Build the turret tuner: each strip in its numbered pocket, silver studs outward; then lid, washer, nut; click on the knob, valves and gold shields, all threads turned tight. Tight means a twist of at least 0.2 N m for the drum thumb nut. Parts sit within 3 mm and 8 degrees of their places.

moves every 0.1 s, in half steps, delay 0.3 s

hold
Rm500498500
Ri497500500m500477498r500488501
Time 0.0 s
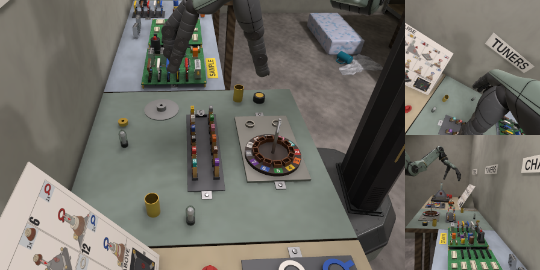C541 R507558358500600500401500512115t519487648i527625649m505626650r484626645e580546419

Ri495500500m501448482r500451492
Ri493500499m502436455r502430465
Rm502454450r503441438
Rm502481465r504473445
hold
Rm500498492r500500491
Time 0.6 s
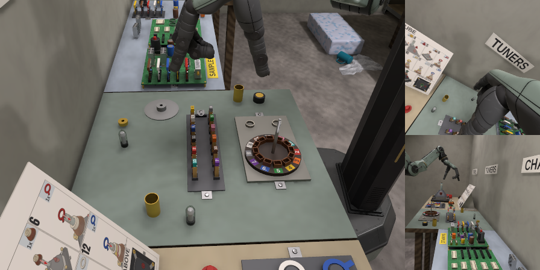C541 R507558358500600500401500512083t519487647i520622650m507557608r486553610e580546419

Rm500499494
R500494500m500500496
R500480500e500482500
R500464500e500464500
R500456500e500456500
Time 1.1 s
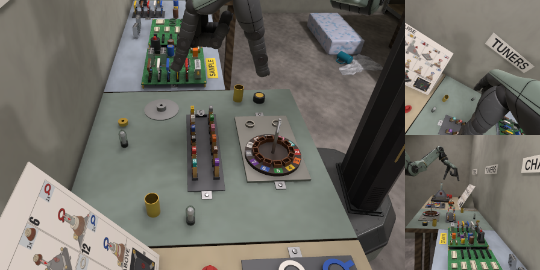C541 R507558358500600500401500512080t520487647i520621650m508552590r487548580e580546419

R501460502e501460502
R501472502e501470502
R500490500
hold
hold
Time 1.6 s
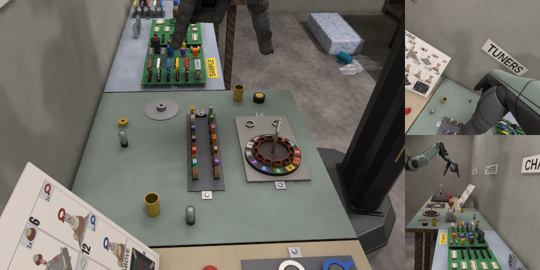C541 R507547359500600500401500512081t520487647i520621650m508552590r487548580e580536419

hold
R499500503
R499514514501498502500
R497534530499498503500
R495556545500496504500
R492572561501494506500
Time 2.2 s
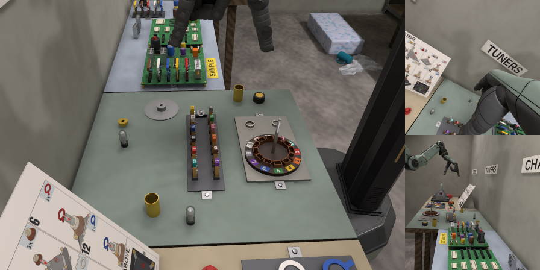C541 R507548359500600500401500512081t520487647i520621650m508552590r487548580e581537420

R490584569500494507500
R491586571500494507500
R492586572501494509500
R492588572501494509500
R494588571500494507500
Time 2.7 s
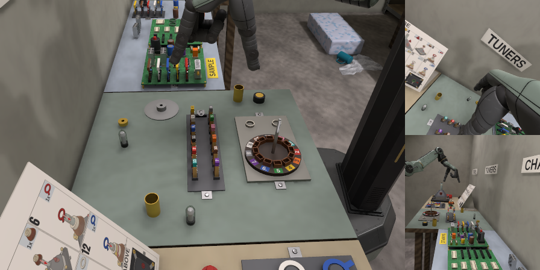C541 R505564372495600500400495507081t520487647i520621650m508552590r487548580e586548433

R491586571500494507500
R491588571501494509500
R491588571501494509500
R493586570500494507500
R494580567500496507500
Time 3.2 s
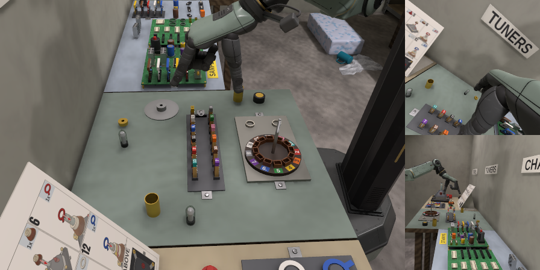C541 R502591394488599500401488501081t520487647i520621650m508552590r487548580e601561457

R495564554500496507500
R495546538499496505500
R496530524
R499518514501500502500
R500508507
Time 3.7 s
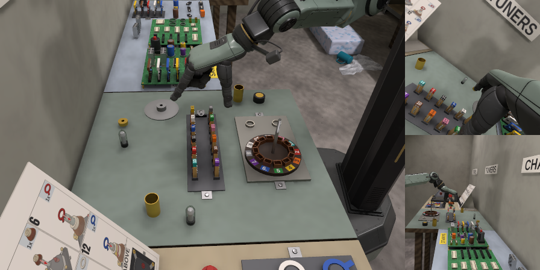C541 R500612411481598499402481495081t520487647i520621650m508552590r487548580e610565468

hold
hold
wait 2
Rt506506501i508508498m499491497r500493497
Rt505522502i508500501
Rt503536502i506489503
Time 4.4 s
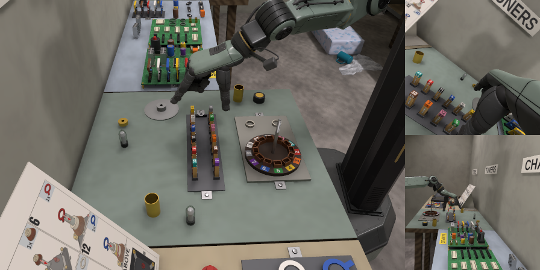C541 R500615414480598499402480495081t520487647i520621650m508552590r487548580e611565469

Rt501549499i502487503r500499499
Rt501543497m500499500
Rt503534495i501502500
hold
Ri500505499
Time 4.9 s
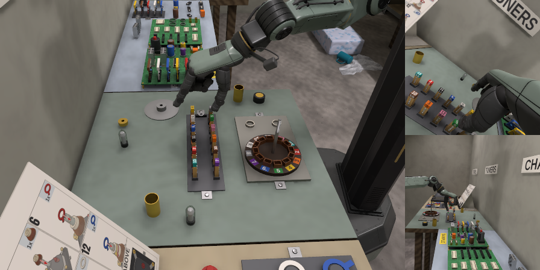C541 R500615414480598499402480495025t524532650i528607653m507544587r487541577e611565469

Rt500503499i500502500
hold
hold
Ri500506498
Ri500496500
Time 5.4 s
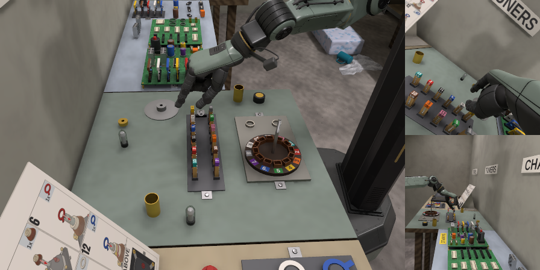C541 R500615414480598499402480495000t527557645i528610653m507543587r487542577e611565469

Ri500493501
Ri500488501
hold
hold
Ri499495499
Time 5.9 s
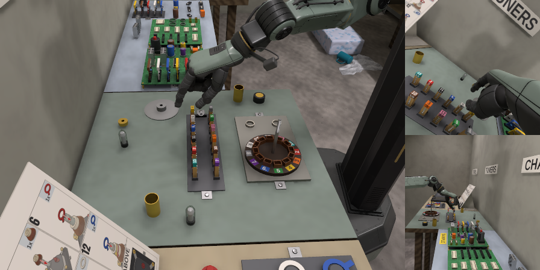C541 R500615414480598499402480495000t527557645i528606653m507543587r487542577e611565469

Ri499495499
Ri500495499
Ri500494498
Ri500494498
Ri500495498
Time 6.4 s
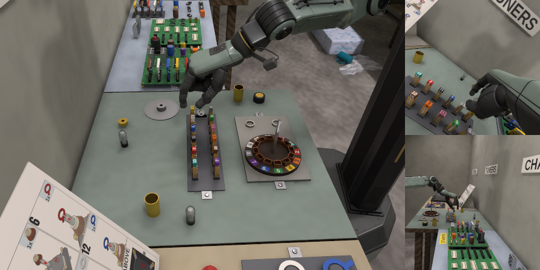C541 R500615414480598499402480495000t527557645i527595652m507543587r487542577e611565469

R500504500i500498499
R499520498
R496538498
R496542498
R497534499
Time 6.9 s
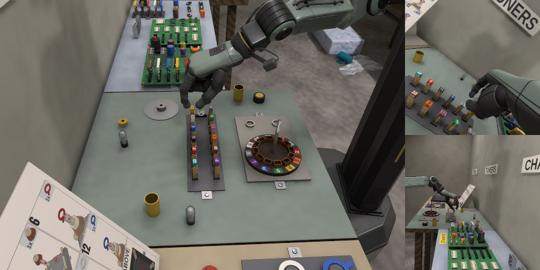C541 R500616414480598499402480495000t527557645i527588650m507543587r487542577e611565469

R499524498
R500516500
R500508500
hold
hold
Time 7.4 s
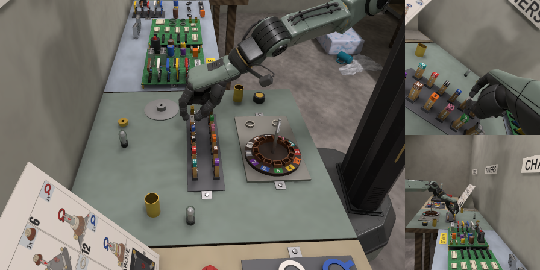C541 R499625413480598499402480495000t527557645i527588650m507543587r487542577e610565468

hold
Ri500491500
hold
hold
Ri500494500
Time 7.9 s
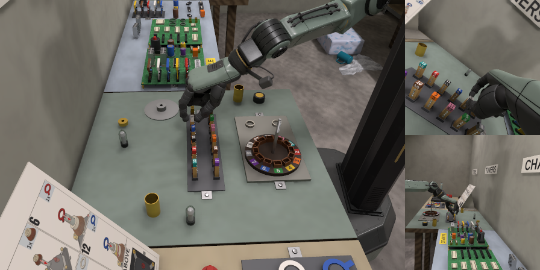C541 R499626413480598499402480495000t527557645i527586650m507543587r487542577e610565468

Rt500502499i500493500
Rt500503498i499492499
Rt500504497i499491498
Rt501506497i500492497
Rt501508496i500494497
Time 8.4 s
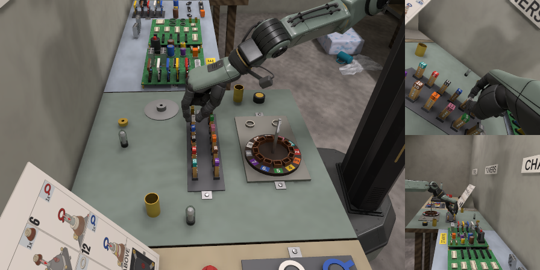C541 R499626413480598499402480495000t526555646i527579651m507543587r487542577e610565468

hold
hold
hold
R500476500500498500500
R503454501500492500500
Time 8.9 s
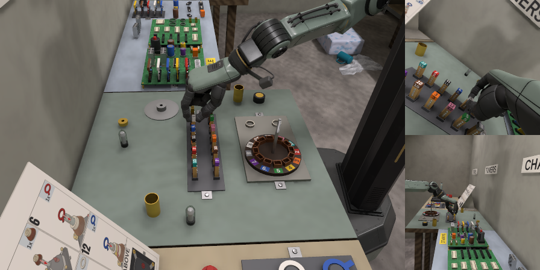C541 R499626413480598499402480495000t526556644i527579649m507543587r487542577e610565468

R511450498500478500500
R517456497500464500500
R519462496500458500500
R519472496499456498500
R517480494497454499500
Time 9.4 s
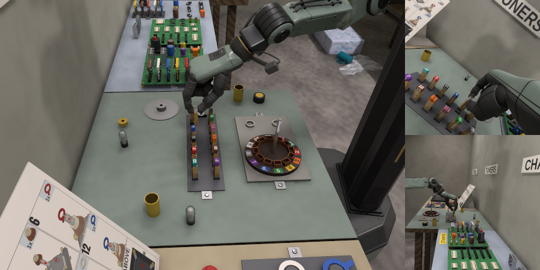C541 R501617413480598497403480483000t526557644i527580649m507543587r487542577e612565470

R517486494498452501500
R517486494500454500500
R519488493499452498500
R518488491499448498500
R518490491500446500500
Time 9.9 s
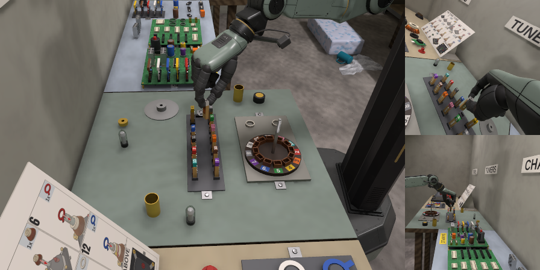C541 R506611411483598489420480444000t526557644i527580649m507543587r487542577e615566474

R522492489500440500500
R524494486501432497500
R525496483501426497500
R528498481501422497500
R529498478501420497500
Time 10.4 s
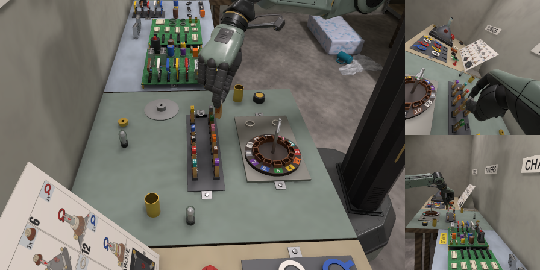C541 R513607407492598482466480408000t526557644i527580649m507543587r487542577e605564472

R530500477501420497500
R531504474501420497500
R533506473502420496500
R535510472502420496500
R535516472502424496500
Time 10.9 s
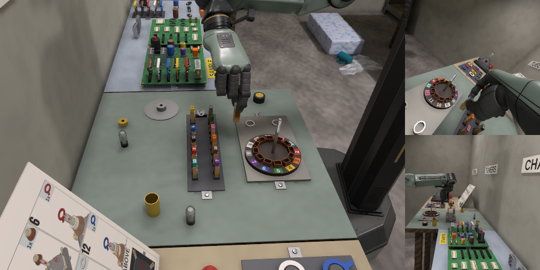C541 R521607402505598481531480407000t526557644i527580649m507543587r487542577e588559467

R529518475502436499500
R524520481502452499500
R515522491502470499500
R507520496502486499500
R503516498
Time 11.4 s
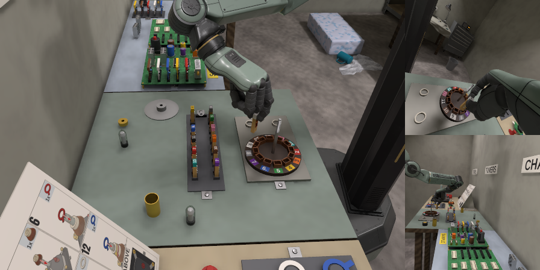C541 R531612395517598489584480450000t526557644i527580649m507543587r487542577e567545450

R500512500
hold
hold
R500502500
R500506500
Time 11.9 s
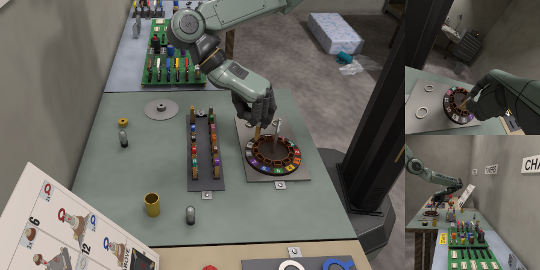C541 R532616394518598491587480455000t526557644i527580649m507543587r487542577e565542447

R500510500499498503500
R500514500
R502516499500500500500
R502516499
R500516500
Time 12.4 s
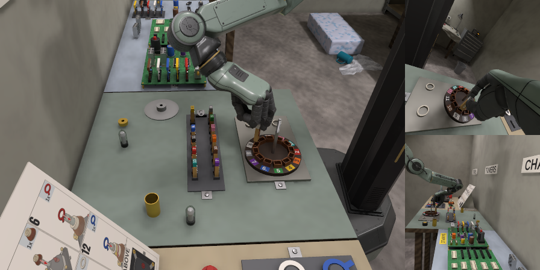C541 R531618394517598491588481456000t526557644i527580649m507543587r487542577e565542447

R498514501
R498512501
hold
hold
hold
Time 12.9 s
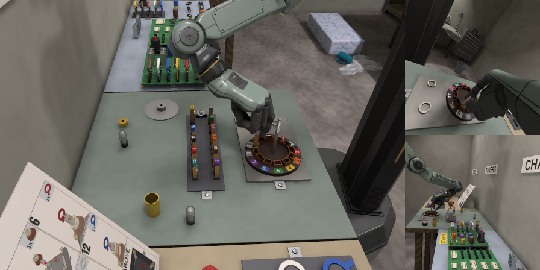C541 R532623394518598491587480456000t526557644i527580649m507543587r487542577e562540445

Rt500501501i500509500
Rt500502502i500513499
hold
Ri500508500
Rt500500499i500500501
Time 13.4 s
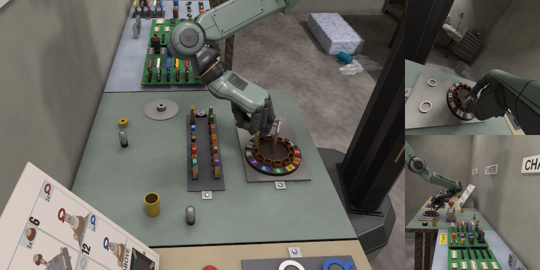C541 R532623394517598491587480456000t526558645i527587649m507543587r487542577e562540445

Rt500499499i500496501
hold
Ri500497500
hold
hold
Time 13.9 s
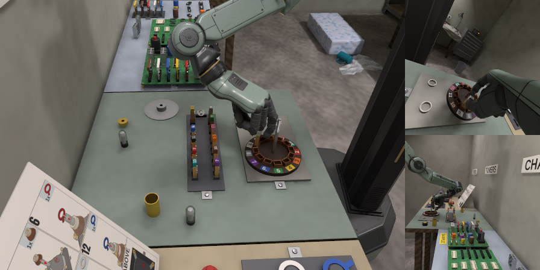C541 R532623394517598491587480456000t526558645i527590650m507543587r487542577e562540445

R496482500500504500500
R492466502500512500500
R489472502500532500500
R487484501500554500500
R484492500499568498500
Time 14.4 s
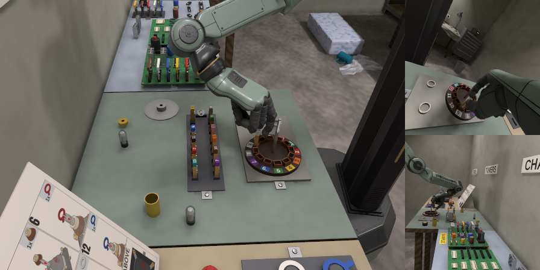C541 R531620394517598491586481453000t526557645i527589650m507543587r487542577e563541446

R483496499497576499500
R482500497498580501500
R485502495500582500500
R487502494498584501500
R486502492499582503500
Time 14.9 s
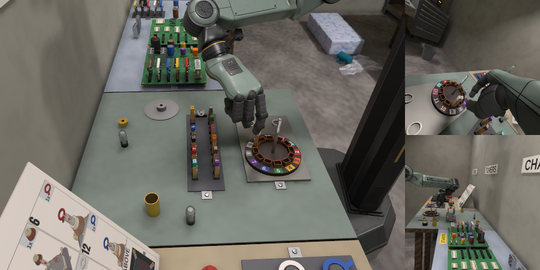C541 R526616394510598483547480414000t526557645i527589650m507543587r487542577e578554459

R488502491499576503500
R490502492499568503500
R490504492498560501500
R492504491498552501500
R492504491499548503500
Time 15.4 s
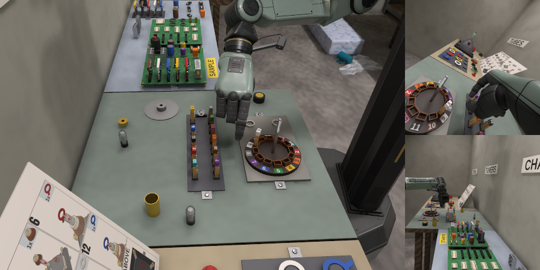C541 R521617391495598482470481407000t526557645i527589650m507543587r487542577e606564469

R492504491499546503500
R494504490501542502500
R494502490501540502500
R494504490501538502500
R494506490501538502500
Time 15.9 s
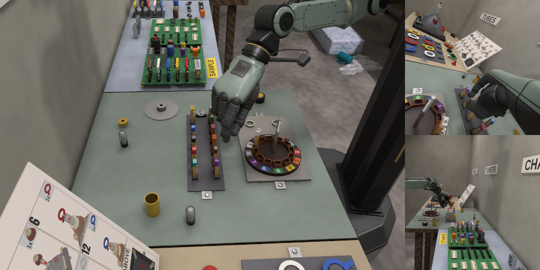C541 R519618390488598485434481427000t526557645i527589650m507543587r487542577e613565471

R493504488499540503500
R492504486498540501500
R490506487500542500500
R491506489500542500500
R490508487500542500500
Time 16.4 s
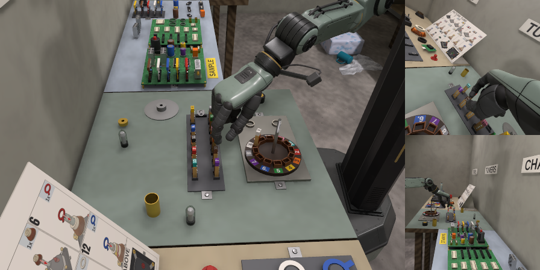C541 R516619387482598492411480460000t526557645i527589650m507543587r487542577e613565468

R491512489501538502500
R493518492501526502500
R495524496502512499500
R495520499
R497514499500500500500
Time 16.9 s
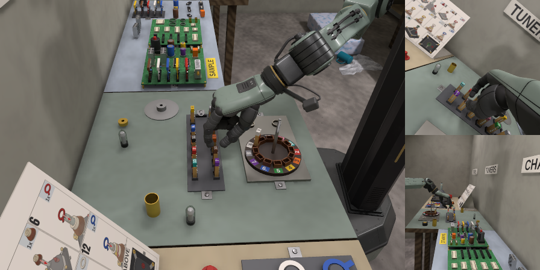C541 R514622384480598498402479492000t526557645i527589650m507543587r487542577e609563460

R498508501
hold
hold
Rt497500499i500498500
Rt500500499i500491500
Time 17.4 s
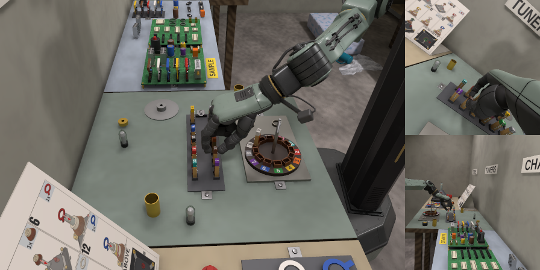C541 R513626384480598499402480495000t526557645i527589650m507543587r487542577e607563457

Rt501500500
hold
Ri500494500
Rt502502500i501493500
Rt502503500i501491500
Rt502505499i500491499
